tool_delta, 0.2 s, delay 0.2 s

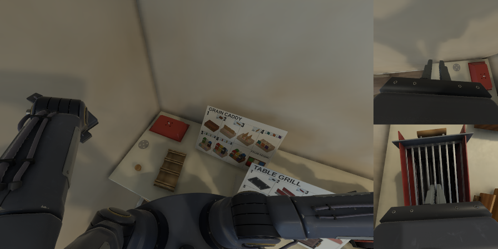R 873 658 31, 44 90 -8, -17 0 -99, 5. L -369 372 262, -52 79 34, 55 0 83, 17. Base. Camera 790, 0 77 63, 100 0 0

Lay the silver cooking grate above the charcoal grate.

R497500507500500500495 L500500500500500500500
